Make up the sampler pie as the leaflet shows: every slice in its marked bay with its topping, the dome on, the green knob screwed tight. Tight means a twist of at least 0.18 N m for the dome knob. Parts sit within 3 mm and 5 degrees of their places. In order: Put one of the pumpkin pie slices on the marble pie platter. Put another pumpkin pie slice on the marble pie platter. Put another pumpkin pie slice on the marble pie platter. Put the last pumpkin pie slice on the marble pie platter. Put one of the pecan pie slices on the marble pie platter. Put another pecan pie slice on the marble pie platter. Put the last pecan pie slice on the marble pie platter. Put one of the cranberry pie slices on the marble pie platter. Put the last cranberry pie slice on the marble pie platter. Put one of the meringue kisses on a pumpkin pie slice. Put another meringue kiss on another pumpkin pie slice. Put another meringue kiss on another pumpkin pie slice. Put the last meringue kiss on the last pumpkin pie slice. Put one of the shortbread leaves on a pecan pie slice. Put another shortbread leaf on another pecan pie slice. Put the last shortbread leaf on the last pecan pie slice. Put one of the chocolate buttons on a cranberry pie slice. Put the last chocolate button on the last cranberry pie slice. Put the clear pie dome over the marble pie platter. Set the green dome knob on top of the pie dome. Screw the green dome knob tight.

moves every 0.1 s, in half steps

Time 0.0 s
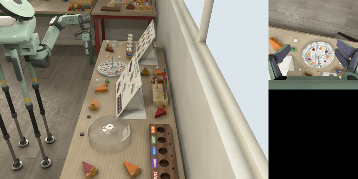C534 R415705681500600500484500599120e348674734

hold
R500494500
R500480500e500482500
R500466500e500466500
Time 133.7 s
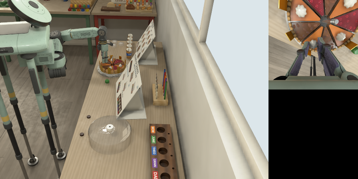C534 R444736700500600500548500412024e355689696

R500500500
hold
R500500500
R500508500500496500500
R500518500500494500500
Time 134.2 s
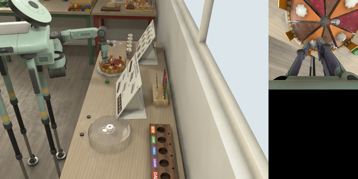C534 R444737700500600500550500413024e355689696

R500522500
R500520500
R500512500
R500506500500500500508
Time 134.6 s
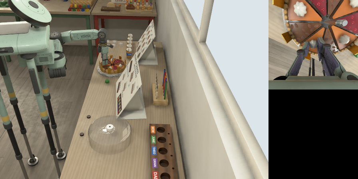C534 R444740700500600500550500413024e354691696

hold
hold
hold
hold
hold
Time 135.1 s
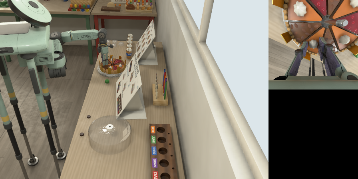C534 R444740700500600500550500413032e354691696

R500482500
R500462503
R501448517500498500500
R501444537500496500504
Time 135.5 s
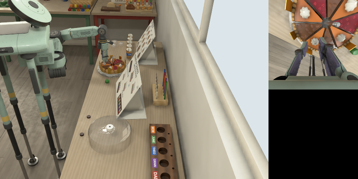C534 R444732703500600500551500414032e355688696

R501454564500492500500
R501472590500490500500
R501492607500488500500
R501504613500484500500
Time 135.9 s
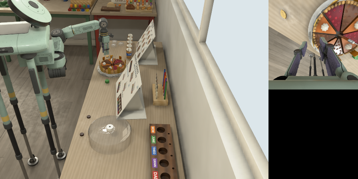C534 R444726723500600499558499419036e359685696

R502510617501484502500
R502516614503484500500
R501528610503484500500
R501540603503486500500
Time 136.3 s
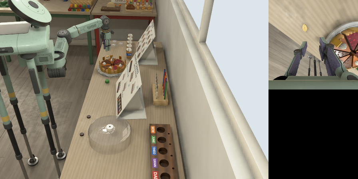C534 R444731748500600499568499426036e370687698

R501554577504490499500
R502562552504492499500
R501558527
R500544510
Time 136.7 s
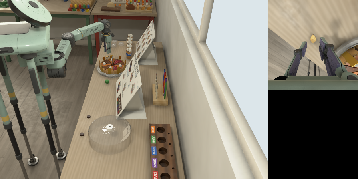C534 R444743757500600500571500430036e376693699

R501522502
R500508500
hold
hold
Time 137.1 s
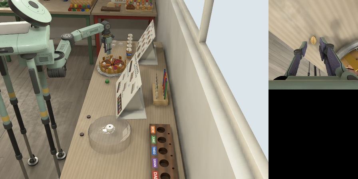C534 R444745757500600500571500429036e376695699

R500512500500498500500
R500526500
R500534500500498500500
R500530500
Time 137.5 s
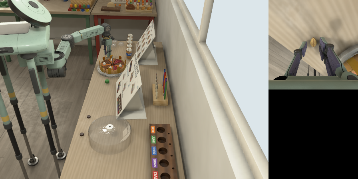C534 R444750757500600500572500431036e375697699

R500520500
R500512500
hold
hold
R500500500500500500481
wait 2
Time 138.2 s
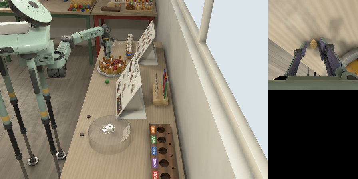C534 R444753757500600500572500431036e375698700

hold
hold
hold
hold
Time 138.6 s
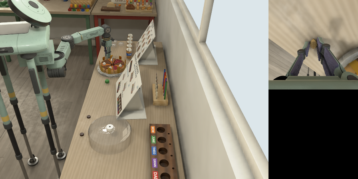C534 R444753757500600500572500431020e375698700

hold
hold
hold
R500480500
R500456497500496500500
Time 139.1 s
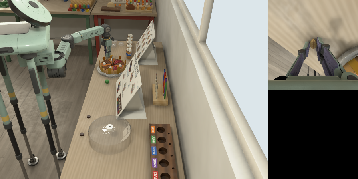C534 R444751757500600500572500431020e375698700

R501434489500482500500
R502422476500462500500
R503428455500444500500
R504440436500428500500
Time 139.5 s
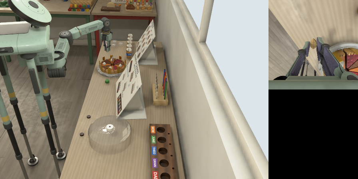C534 R445734750500600501591500459020e373689698

R505458428498422501500e470478493
R505474428497422500500
R507486427497422500500
R507490424498420501500
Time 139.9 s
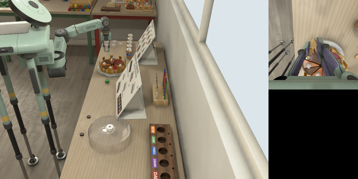C534 R446729736500600501600500510020e366685697

R508494421500420500500
R505500418499422498500
R507512417497430500500
R506526422497440500500
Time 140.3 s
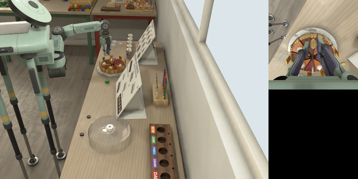C534 R448730716500600501575499567020e361680695

R504534449497462500500
R501534482497484500500
R501524494
R502510499
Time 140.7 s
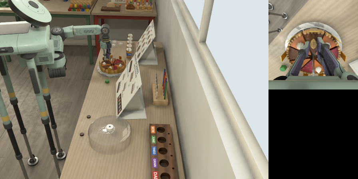C534 R448736711500600500566500575020e359681695

R500500500500500500500
hold
R500502500
R501510502
R502518499
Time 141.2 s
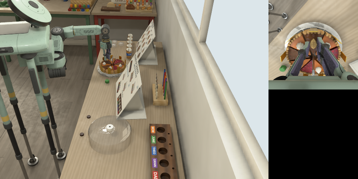C534 R448736711500600500566500575020e360681695

R502520499
R500520500500498500500
R500514500
R500508500500500500508
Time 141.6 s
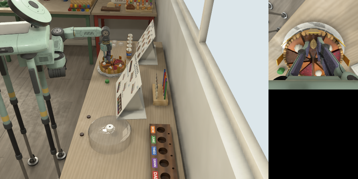C534 R448740711500600500565500576020e360683695

hold
hold
hold
hold
hold
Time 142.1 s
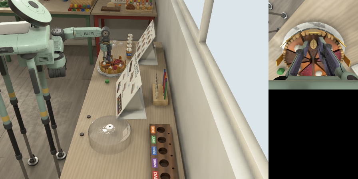C534 R448741711500600500565500576028e360683695

R500478500
R503454500500502500504
R515436503500512500500
R536432508500526500507
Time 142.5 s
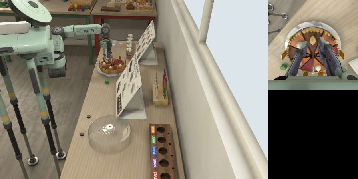C534 R450732711500600500568500573032e361679694

R564452509500542500500
R588480506500554500500
R601500488500566500500
R604508468500576500500
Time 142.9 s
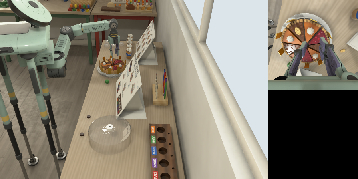C534 R467725711500600499591500541036e380679695

R596510451502580499500
R592510442502582499500
R585510437502580499500
R585514433502580499500
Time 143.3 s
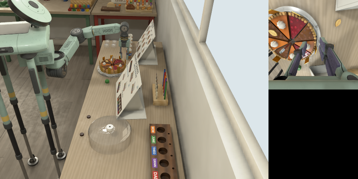C534 R488727700499600500598501481036e399682693

R586522429500578497500
R583532431500572497500
R571550441502562499500
R550562459502546499500
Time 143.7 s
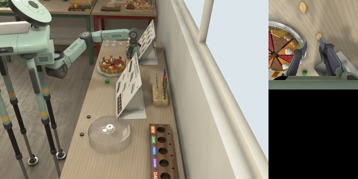C534 R506735685500600500574500432036e416687687

R525558481499526498500
R508546494499510498500
R502526499
hold
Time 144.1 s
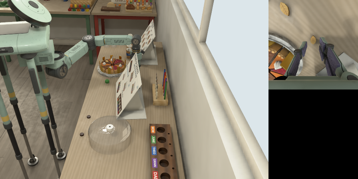C534 R509744682500600500565500424036e419692687

R498498501500500500500
hold
R500502500
R500514500500498500500
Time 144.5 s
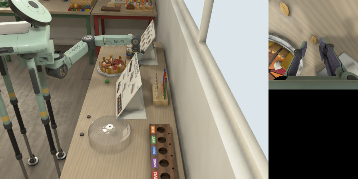C534 R509745682500600500565500424036e419692687

R500526500e498520504
R500532500500498500500
R500532500500498500500
R500520503
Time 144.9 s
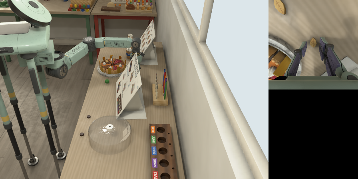C534 R509751682500600500566500425036e419696688

R498510501
hold
R500502500
R500502500500500500481
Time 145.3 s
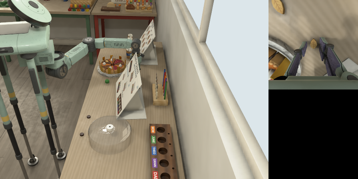C534 R509752683500600500566500425036e419697688

hold
hold
hold
hold
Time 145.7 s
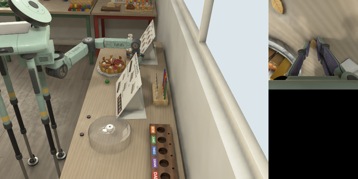C534 R509753683500600500566500425020e419697688

hold
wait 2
R500478500
R498454501
R490428507500506500500
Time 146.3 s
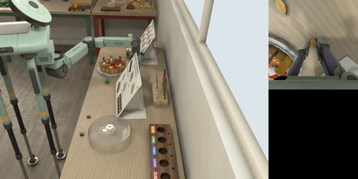C534 R509748683500600500566500425020e419695688

R478414517500514500500
R454418535500522500500
R432436549500528500500
R413458564500532500500
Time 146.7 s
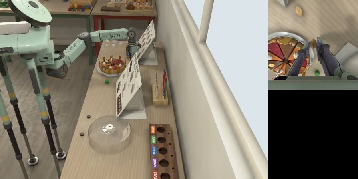C534 R499731690501600500553500416020e410686690

R407480569498532501500
R414502566498528501500
R427522556500522503500
R456536531501512502500
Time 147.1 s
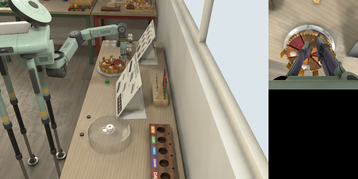C534 R480730704500600500535500406020e392687696

R483538511
R497524502500502500500
hold
hold
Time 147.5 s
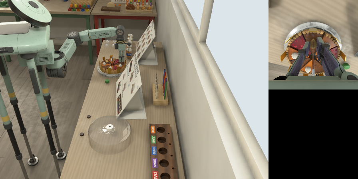C534 R478736705501600500532500405020e389690697

R500500500
R500502500
R500510500
R500518500
R500522503
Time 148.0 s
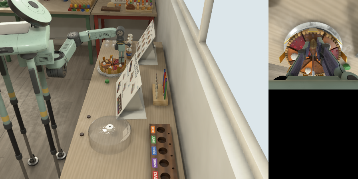C534 R478738705500600500532500405020e389691697

R500520503
R500512500
R502506499500500500508
hold
